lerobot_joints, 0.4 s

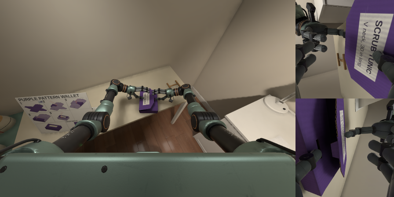R joints 35 4 36 72 -85 -109, 574 -65 105, 3 93 -37, 1 37 93, 75, tips 0 -47 145, 12 46 147, -12 46 147. L joints 35 0 42 65 -86 -102, 576 22 125, -3 -90 -43, 1 43 -90, 93, tips 0 55 146, 12 -56 147, -12 -56 147. Torso joints 797. Base. Head 0 57. Camera 122 0 766, 54 0 -84, 0 -100 0
{"right_j1.pos": 35.3, "right_j2.pos": 4.3, "right_j3.pos": 35.7, "right_j4.pos": 72.4, "right_j5.pos": -85.0, "right_j6.pos": -108.7, "right_grip.pos": 60, "right_thumb_x.pos": 0.0, "right_thumb_y.pos": -46.7, "right_thumb_z.pos": 145.1, "right_index_x.pos": 11.5, "right_index_y.pos": 45.5, "right_index_z.pos": 146.5, "right_middle_x.pos": -11.5, "right_middle_y.pos": 45.5, "right_middle_z.pos": 146.6, "left_j1.pos": 35.3, "left_j2.pos": -0.4, "left_j3.pos": 42.3, "left_j4.pos": 64.6, "left_j5.pos": -86.0, "left_j6.pos": -102.0, "left_grip.pos": 74, "left_thumb_x.pos": 0.0, "left_thumb_y.pos": 54.6, "left_thumb_z.pos": 145.7, "left_index_x.pos": 11.5, "left_index_y.pos": -55.7, "left_index_z.pos": 146.7, "left_middle_x.pos": -11.5, "left_middle_y.pos": -55.8, "left_middle_z.pos": 146.7, "t1.pos": 797.2, "forward.pos": 0.0, "left.pos": 0.0, "turn_left.pos": 0.0, "pan.pos": -0.1, "tilt.pos": 56.9}

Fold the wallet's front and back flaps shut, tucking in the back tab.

{"right_j1.pos": 35.8, "right_j2.pos": 4.4, "right_j3.pos": 33.8, "right_j4.pos": 72.5, "right_j5.pos": -84.7, "right_j6.pos": -109.8, "right_grip.pos": 71, "right_thumb_x.pos": 0.0, "right_thumb_y.pos": -61.1, "right_thumb_z.pos": 144.2, "right_index_x.pos": 11.5, "right_index_y.pos": 44.9, "right_index_z.pos": 146.7, "right_middle_x.pos": -11.5, "right_middle_y.pos": 44.8, "right_middle_z.pos": 146.7, "left_j1.pos": 36.2, "left_j2.pos": -0.4, "left_j3.pos": 39.2, "left_j4.pos": 65.8, "left_j5.pos": -85.3, "left_j6.pos": -104.1, "left_grip.pos": 78, "left_thumb_x.pos": 0.0, "left_thumb_y.pos": 59.2, "left_thumb_z.pos": 145.8, "left_index_x.pos": 11.5, "left_index_y.pos": -55.8, "left_index_z.pos": 146.9, "left_middle_x.pos": -11.5, "left_middle_y.pos": -55.8, "left_middle_z.pos": 146.9, "t1.pos": 796.7, "forward.pos": 0.0, "left.pos": -0.1, "turn_left.pos": 0.0, "pan.pos": -0.1, "tilt.pos": 56.9}
